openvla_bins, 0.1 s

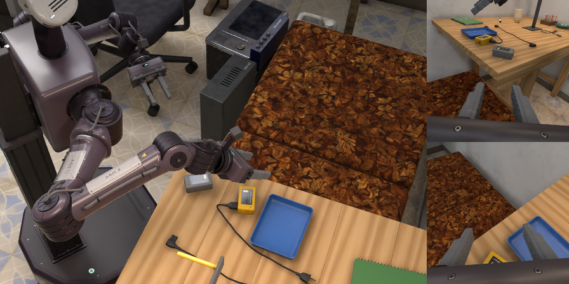R 111 60 1527, 71 12 70, 52 58 -62, 71. L -156 -130 1754, 46 84 -30, -88 37 -29, 39. Camera 1386, 0 -61 -79

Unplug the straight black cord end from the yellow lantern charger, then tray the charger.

126 131 130 128 119 120 165 136 137 115 132 128 132 89
